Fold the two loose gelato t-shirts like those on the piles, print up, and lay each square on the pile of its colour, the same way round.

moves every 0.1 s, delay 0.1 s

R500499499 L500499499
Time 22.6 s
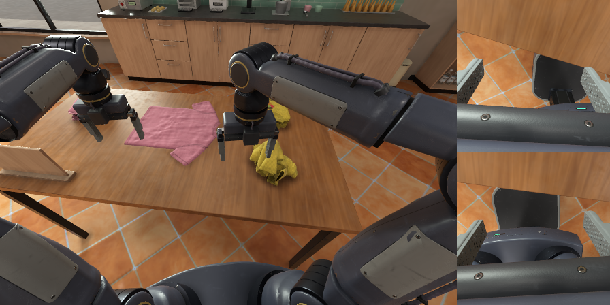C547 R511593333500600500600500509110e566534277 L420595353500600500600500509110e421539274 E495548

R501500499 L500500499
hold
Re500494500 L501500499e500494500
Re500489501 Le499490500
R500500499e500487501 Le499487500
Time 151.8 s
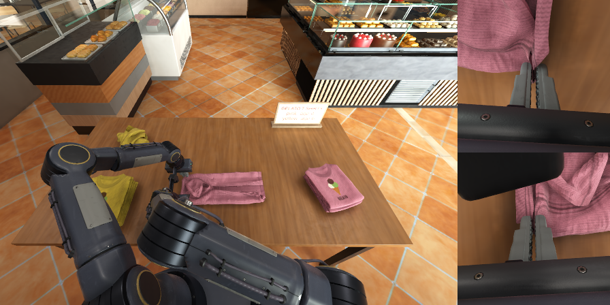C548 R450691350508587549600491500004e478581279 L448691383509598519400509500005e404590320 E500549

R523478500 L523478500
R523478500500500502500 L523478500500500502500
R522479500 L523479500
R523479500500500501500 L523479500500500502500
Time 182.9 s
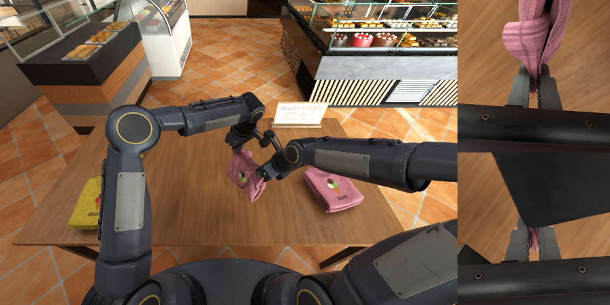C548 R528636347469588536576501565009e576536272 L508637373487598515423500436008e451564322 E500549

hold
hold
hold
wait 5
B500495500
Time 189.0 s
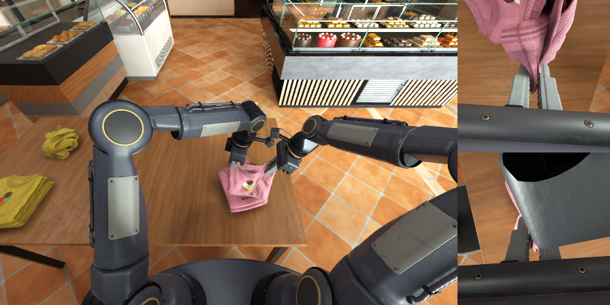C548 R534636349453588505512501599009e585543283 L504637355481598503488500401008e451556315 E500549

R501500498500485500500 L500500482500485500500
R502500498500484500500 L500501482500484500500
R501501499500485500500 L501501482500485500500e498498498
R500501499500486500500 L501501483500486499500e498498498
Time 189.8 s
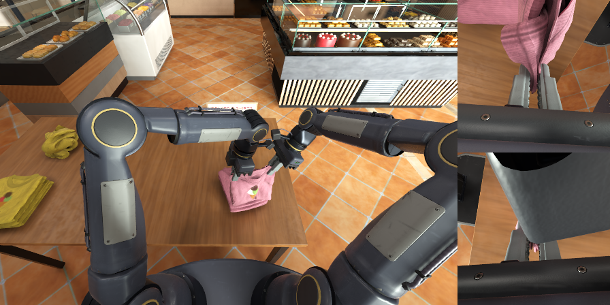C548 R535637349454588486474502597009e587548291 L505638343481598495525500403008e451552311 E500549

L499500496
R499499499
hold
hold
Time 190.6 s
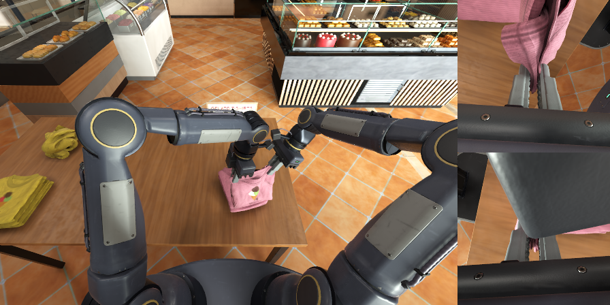C548 R535637349455588485471502596009e587549293 L505638342481598494529500404008e451552311 E500549

hold
hold
hold
hold
hold
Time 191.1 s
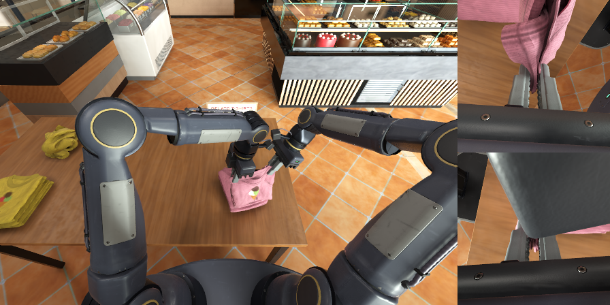C548 R535637349455588485471502596009e587549293 L505638342481598494529500404008e451552311 E500549

hold
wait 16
R499501500 L499501500
R498503501 L498503501
R497505502 L497505502
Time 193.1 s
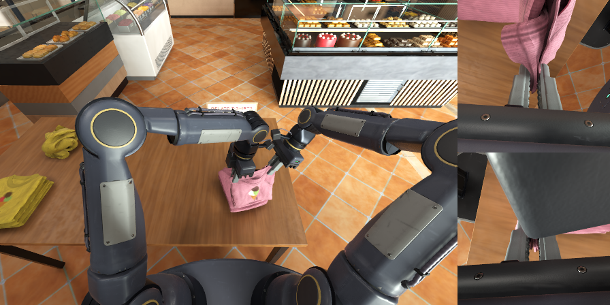C548 R535637349455588485471502596009e587549293 L505638342481598495529500404008e451552311 E500549

R497507503 L497507503
R497509505 L497509505
R496511506 L496511506
R496512506 L496512507
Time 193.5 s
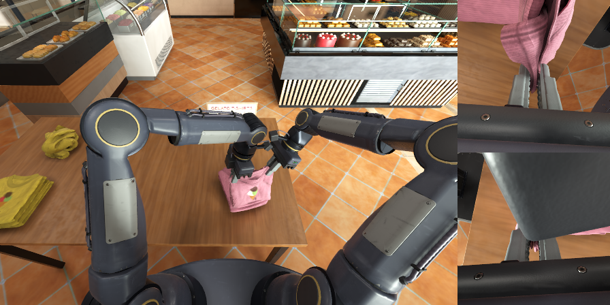C548 R534641351455588485471502596009e587551296 L504641343481598494529500404008e451553312 E500549

R497514506 L496514506499500500500
R498514507499500499500 L497514506498499499500
R497514507498500499500 L497514507498499499500
R496513507497499499500 L497513507498500499500
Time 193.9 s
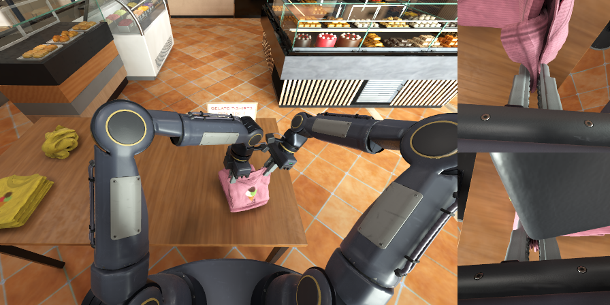C548 R533646354455588484471502596009e586554301 L503647346482598493529498404008e452556315 E500549

R496512508497499499500 L497512508497500499500
R496511509497500499500 L496511509497499499500
R496510510497500499500 L495510510497499499500
R496509510497499499500 L495509511497500499500
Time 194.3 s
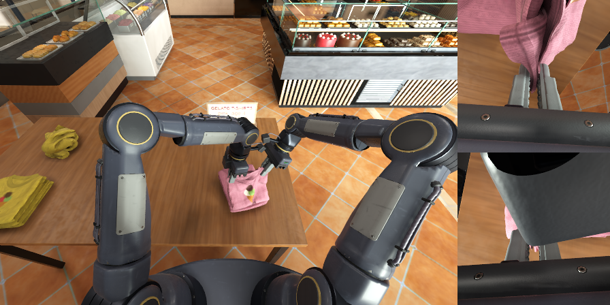C548 R532652357456588480471507595009e585559308 L502653350483598489529494404008e452560319 E500549

R496509511497499499500 L496509511496500499500
R496509511496500499500 L496510511496500499500
R496509511496500499500 L496509511497500499500
R496509510497500500500 L495509511497499500500
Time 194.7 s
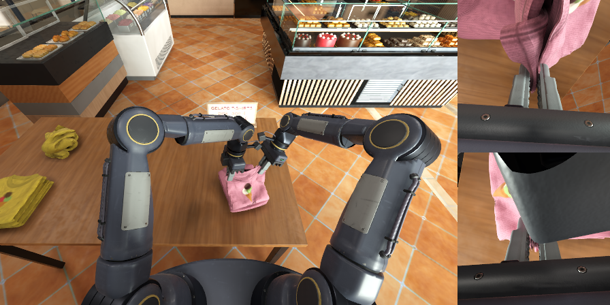C548 R531656362457587476471512595009e582565314 L500657355484597484529489405008e452566323 E500549

R496510510497500500500 L495510510497499500500
R496511510497500499500 L496511510497500499500
R496511510497499499500 L496511509497500499500
R496510509498499499500 L496510508497500499500
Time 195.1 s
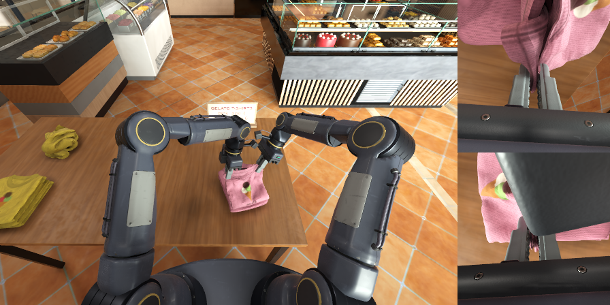C548 R529661367458586472471517594009e579571320 L499661360485597479529484405008e453571326 E500549

R497510508498500499500 L497510508
R497508506498500499500 L497509507498500499500
R497507505498500500500 L498507505
R498505503 L498505503499499500500
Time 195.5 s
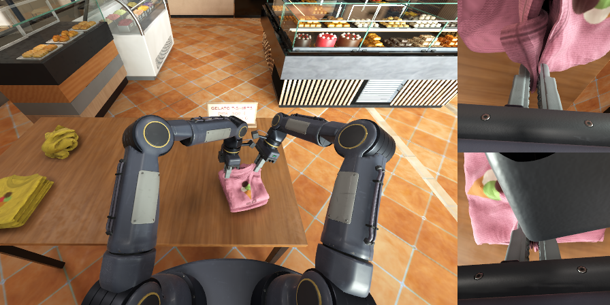C548 R528665371459586469471520594009e576576325 L498666364486596476528481406008e453576329 E500549

R499503502499500500500 L499503502499499500500
L499501501
R499500499
hold
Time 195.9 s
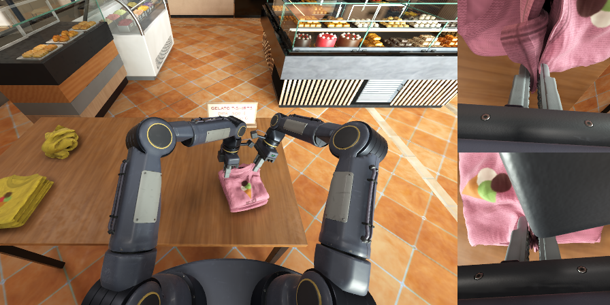C548 R528667372459585468472521593009e575579326 L497668365486596475529479406008e454578330 E500549

hold
hold
R500499499499499500500
hold
hold
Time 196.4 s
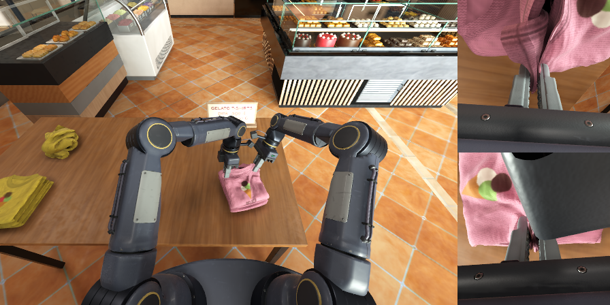C548 R528667372459585467471522593009e575579326 L497668365486596475529479406008e454578330 E500549

hold
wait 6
R498501501 L498502500
R497504503 L497504503
R497508506 L496508506
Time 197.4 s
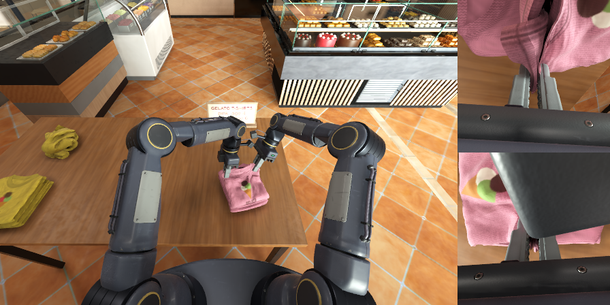C548 R527667373459585467471522593009e575580327 L497668366486596475529479406008e454579330 E500549

R497509508 L496510508
R496511508 L496511508
R496512508 L495512508
R496513507502500500500 L496512507501500500500
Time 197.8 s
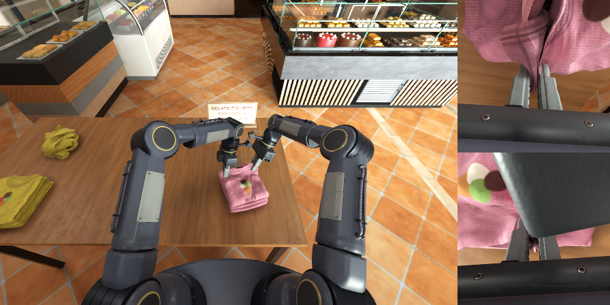C548 R526672376459585467471522593009e573584329 L496673369486596475529479406008e454582332 E500549

R496513507503500500500 L496512508502500501500
R496512507503500500500 L497513507503500501500
R497512506503500501500 L497513506504500501500
R498511505503500501500 L497511505
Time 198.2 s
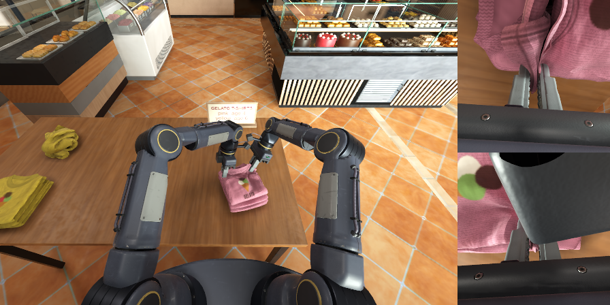C548 R524678380458586470471518594009e571590332 L494679373485596478529483406008e456586333 E500549

R499509503503500500500 L498508503502500500500
L499506501
L500505500
hold
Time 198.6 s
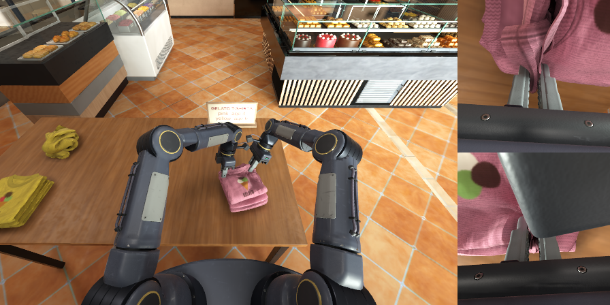C548 R524679382458586472471517594009e571591333 L494680374485597480528484405008e456587335 E500549

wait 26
R500505500
R500504500501500500500
R500503500 L500502500
R500501500500500499500 L500500499500499500500
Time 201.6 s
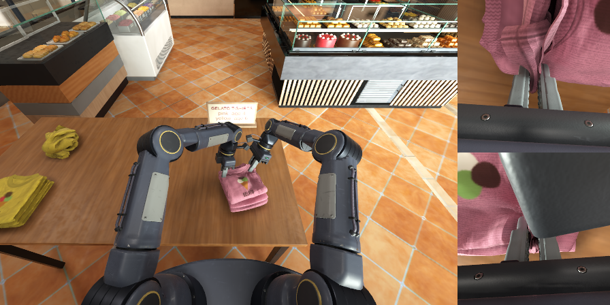C548 R524679382458586472471517594009e571591333 L494680375485597479528484405008e456588335 E500549

R500497499499500499500 L500497499499499500500
R500495499499500499500 L500495499498500499500
R500494498498500499500 L500494498498500499500
R500495497498500499500 L500495496498500500500
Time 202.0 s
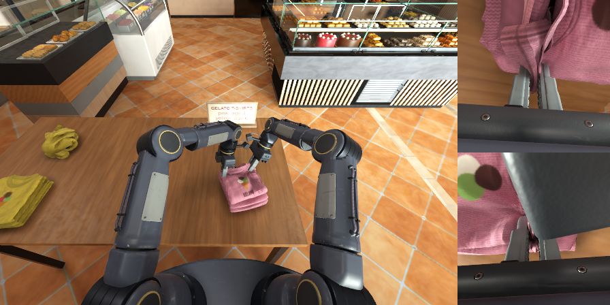C548 R524677381458586470471519594009e571591332 L494678374486596477528482406008e456587334 E500549

R500498495497499499500 L500497495498500500500
R501499494497499499500 L501499494497500499500
R501500493497500499500 L501500493497500499500
R501500493497500500500 L501501493497500499500
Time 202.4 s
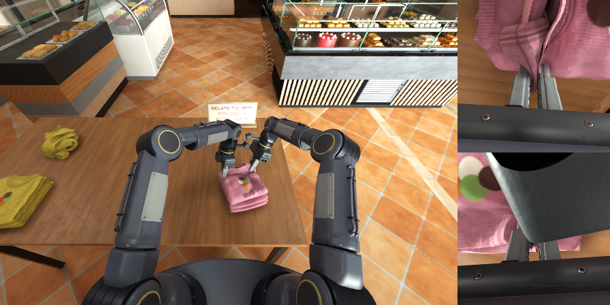C548 R524677380460585467471523593009e570591332 L494677372486596474528478407008e455587334 E500549

R501501493 L501501493
R500502494498500500500 L500501495498499500500e498507502
R500501496499500499500
hold
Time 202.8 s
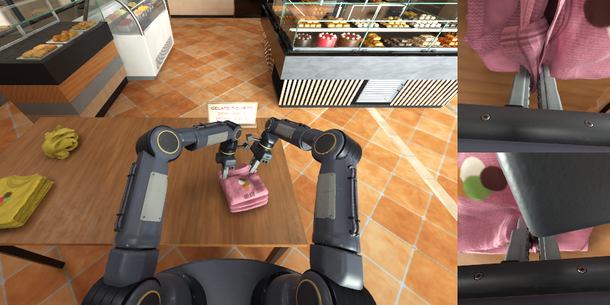C548 R525677378459584464472525593009e570590332 L494678370487595471529476407008e455588334 E500549

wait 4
L500501498
hold
hold
hold
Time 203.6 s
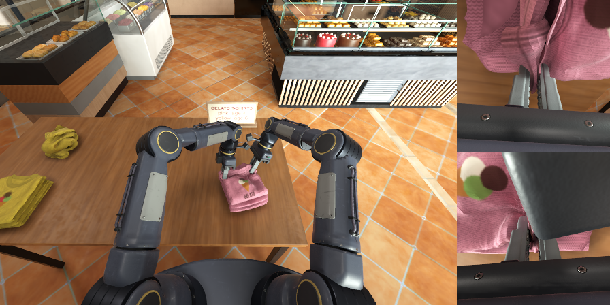C548 R525677378460584464472526592009e570590332 L495678370487595471529476407008e455589334 E500549

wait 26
R499500499501499500508 L499500499502500500509
R499500500503500501510 L499499500504500500510
R498499501505500501508 L499499502505500501509
R499499502506500501507 L499499503505500502518
R498498503506500501500 L498499503506500502500
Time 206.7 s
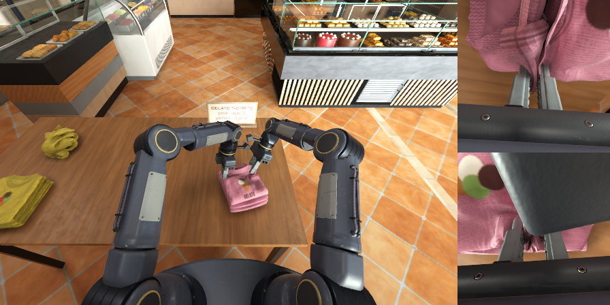C548 R525677378459585468472522593019e571589332 L494678371486596475529480406011e454587334 E500549

R498499504506500502518 L498498503506500501520
R498499504506500502500 L498498504506500501500
R499499504506500501513 L498499505506500501532
R498499505506500501500 L498500505506500501500
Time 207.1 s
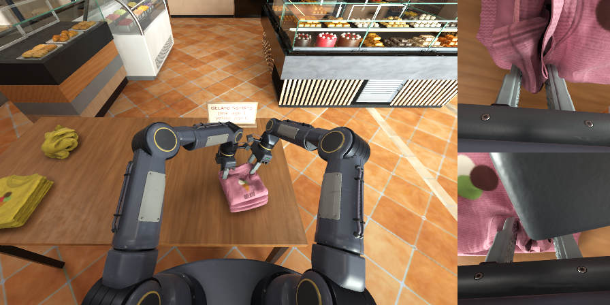C548 R524676380457587475471513595037e573587330 L494677373484597483529488405032e454584332 E500549

R497500506506500501509 L497500506506500501513
R497500506506500501500 L497500506505500502500
R498500505505500501500 L498500506504500501500
R499499503 L499500503503500501500
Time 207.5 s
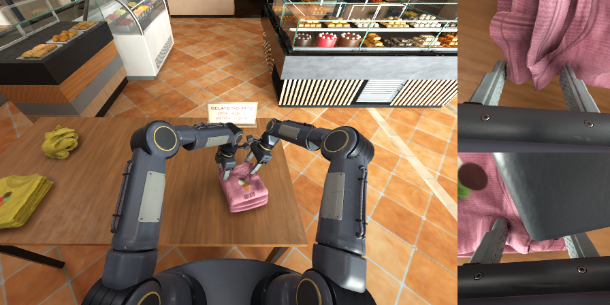C548 R523677383456588482471505596060e574586329 L493678375482598491529496404060e455582332 E500549

hold
hold
L499499499
hold
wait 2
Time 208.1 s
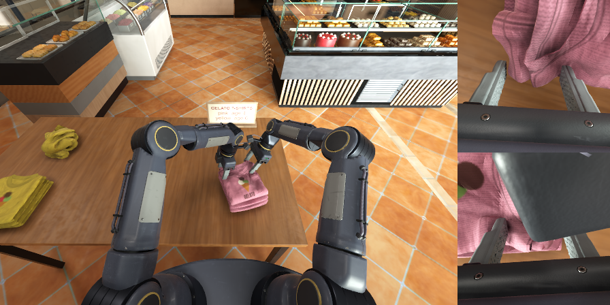C548 R523677384455588484471503596060e574586329 L493678376481598493529499404060e455581331 E500549

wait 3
R499499501 L499498501
R498499503 L498498503499500499500
R497498505499500500500 L497498506
R496497507 L496497508499500500500
R496496510498500500500 L496496510498500500500
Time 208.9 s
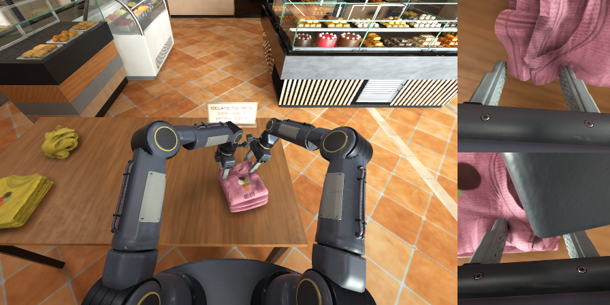C548 R523676385455588484471503596060e573587330 L492677378482598492529498404060e455582332 E500549

R496496512498500499500 L496496512498500499500
R495497513497500499500 L495497513497500499500
R494496514497500499500 L494496513497500499500
R495496513497500499500 L495496513497500499500
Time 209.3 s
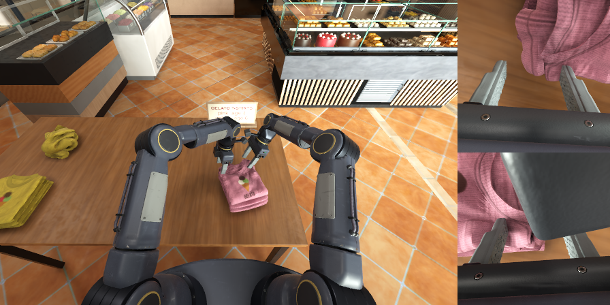C548 R521675390456588480471506595060e568591333 L491676383483598489529495405060e456586333 E500549

R495495513498500499500 L495495513498500500500
R496493512 L496493512
R496490511 L496490511
R496488509 L497488509
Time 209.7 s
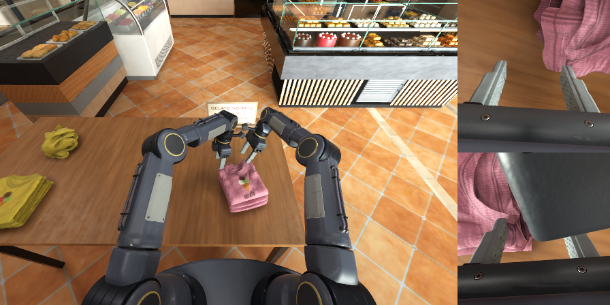C548 R519673396457587477471510595060e562598336 L489674389483598486529491405060e458591335 E500549

R497487507 L497486508
R498485504 L498485505
R498483502 L498484502
R499483500 L499483500
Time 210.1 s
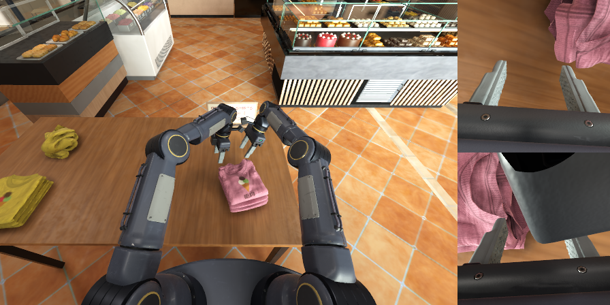C548 R518668400457587478471510595060e557601337 L488669393483598486529491405060e459592335 E500549

R499483500 L499482500
R499483499 L500483500
R499483499 L500484499
R500486498 L499486499
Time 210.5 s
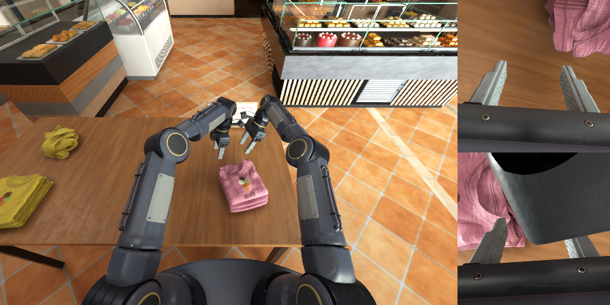C548 R518661401457587478471510595060e556599337 L488662393483598486529491405060e460589334 E500549

R500488498 L499488499
R500491498 L499492499
R500494498 L500494499
R500497498
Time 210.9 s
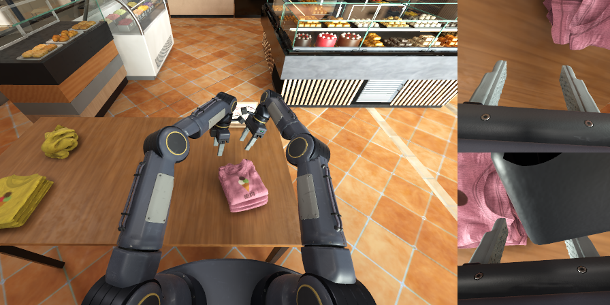C548 R518656401457587478471510595060e555598336 L487657393483598486529491405060e460588333 E500549

L500498498
hold
hold
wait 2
R500499497
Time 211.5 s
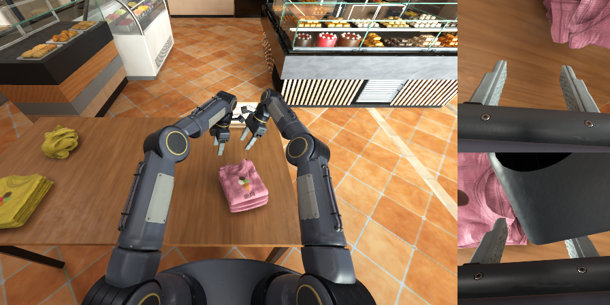C548 R518656401457587478471510595060e555597336 L488657393483598486529491405060e460587333 E500549

hold
hold
hold
R501499494500500500497 L499499496
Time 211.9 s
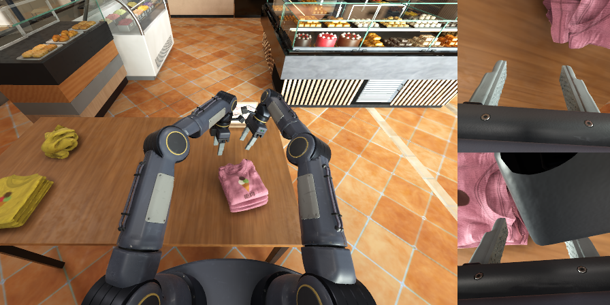C548 R518656401457587478471510595060e556597336 L488657393483598486529491405060e460587333 E500549

R502500490 L499498493500500500497
R503501485 L500497489
R503503481 L501497487
R504505478500500500482 L501498484
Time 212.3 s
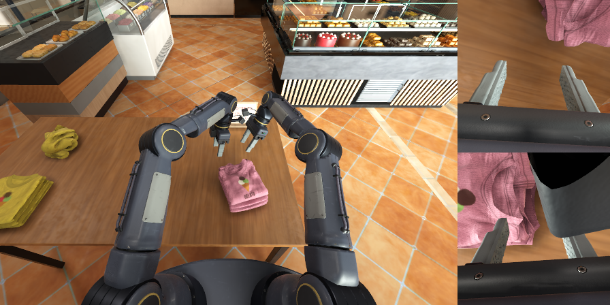C548 R519657396457587478471510595057e562589333 L488656390483598486529491405058e458583332 E500549

R504508478500500500469 L501498482500500499493
R504511479 L501498480
R504513482500500500496 L502499479e490489496
R503516487 L504500479e491491496
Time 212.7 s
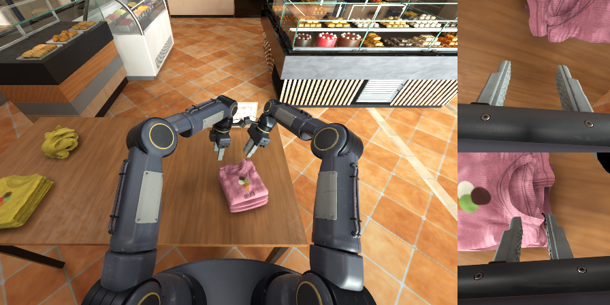C548 R521661388457587478471510595024e567584331 L488656384484598486529491405051e454578330 E500549

R502519492 L504501479
R502521495 L504502482
R502522496 L504503484
R501522497 L504503486
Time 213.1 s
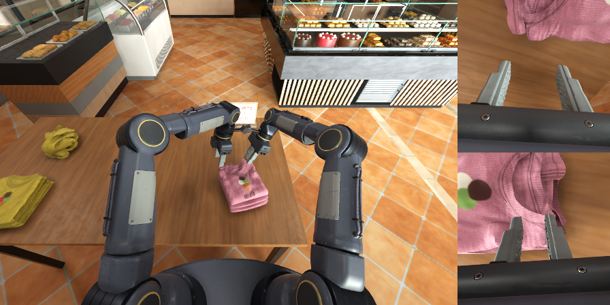C548 R522669386457587477471510595024e570585330 L490657376484598486529491405051e451574328 E500549

R501519498 L503503487
R501514499 L503502491
R501510499 L502502494
R500505499
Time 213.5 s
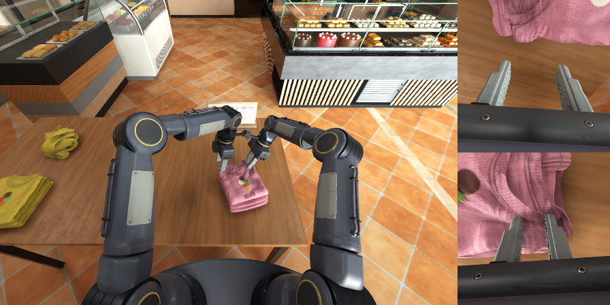C548 R522676385457587477471510595024e570589332 L492658372484598486529491405051e451572327 E500549

L500500498
hold
R500499499
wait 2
R499499500
hold
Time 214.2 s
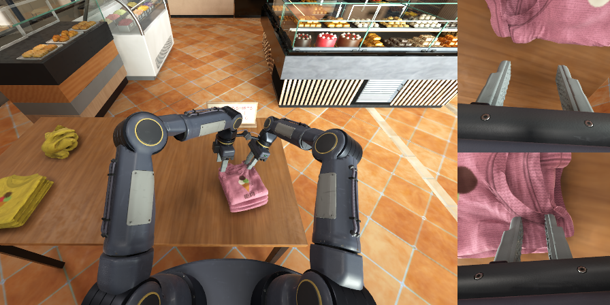C548 R522677385457587477471510595024e570590332 L492658372484598486529491405051e451572327 E500549

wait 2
R500499499
R500497499 L500499498
R500494499 L501499497
R500490499 L503500495500500500497
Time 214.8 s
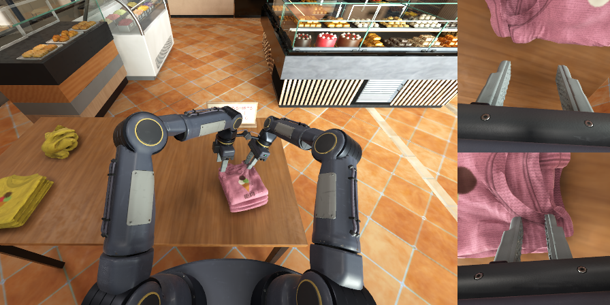C548 R522677386457587477471510595024e570590332 L492658371484598486529491405051e451572327 E500549

R501486500 L505500493
R502483500 L507501492
R502479500 L508501491
R503479499500502500500 L509502491500500500497
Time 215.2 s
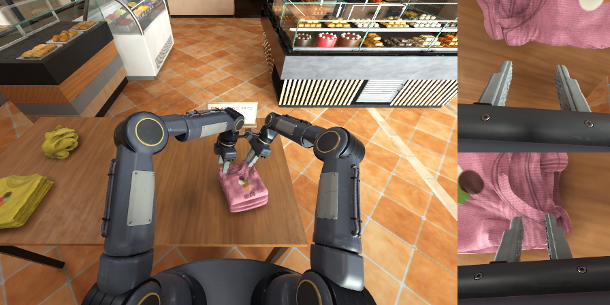C548 R523672386457587478471510595024e571587331 L494659369484598486529491405048e452571326 E500549

R504479500500505499500 L511502491
R506482500500509497503 L512503492
R508484501500513495500 L512503493
R510486501500516494505 L512503494
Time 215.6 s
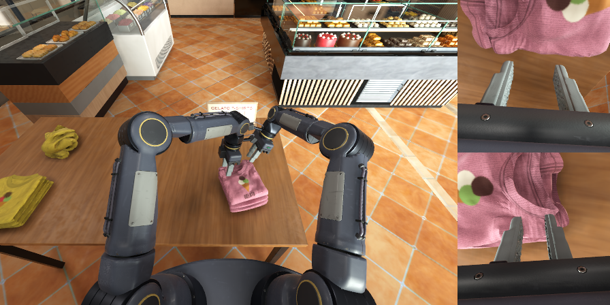C548 R525664386457588481477510597024e572581328 L498660366484598486529491405045e454571326 E500549

R511487500501517494500 L512503495
R511488499501517494500 L513503496500500500497
R513489498500517493500 L512503496
R514490498500517493504 L512503497
